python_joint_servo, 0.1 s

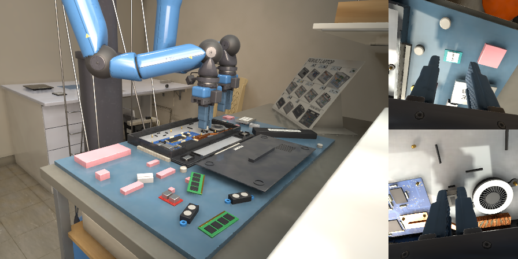R joints -43 10 95 0 -105 42, 384 66 45, 0 0 -100, -1 100 0, 13. L joints 7 -15 125 0 -111 0, 333 246 69, 0 0 -100, -11 99 0, 38. Torso joints 751. Base. Camera 879 -573 277, -62 73 -30, 75 66 5
right.servo_j([-0.748, 0.172, 1.654, 0.002, -1.829, 0.739])
right.gripper.move(0.013)
left.servo_j([0.117, -0.257, 2.189, -0.002, -1.931, -0.007])
left.gripper.move(0.038)
torso.move(0.751)
base.move(0.000, 0.000, 0.000)

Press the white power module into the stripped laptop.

right.servo_j([-0.750, 0.168, 1.640, 0.002, -1.809, 0.741])
right.gripper.move(0.000)
